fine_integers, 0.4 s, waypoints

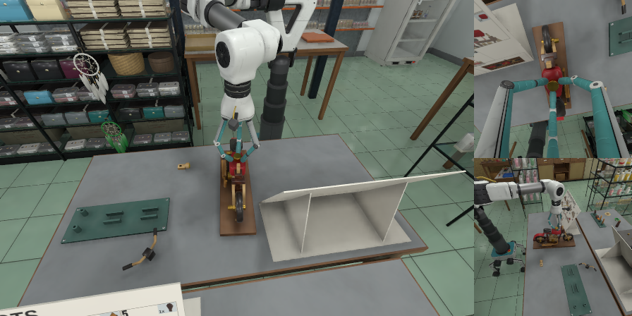R 707 -352 981, 0 0 -100, -71 -71 0, 25, tips 0 -18 199, 17 10 199, -17 10 199. Base. Camera 1154 -423 1411, -71 11 -69, 15 99 0
70727,-35248,98100,-29021,11994,56,2529,0,-1830,19889,1675,993,19881,-1685,955,19921,0,0,0

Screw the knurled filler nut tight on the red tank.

70682,-35299,98699,-30877,5713,81,2787,0,-2055,19901,1703,1005,19875,-1803,1012,19919,4,-7,1
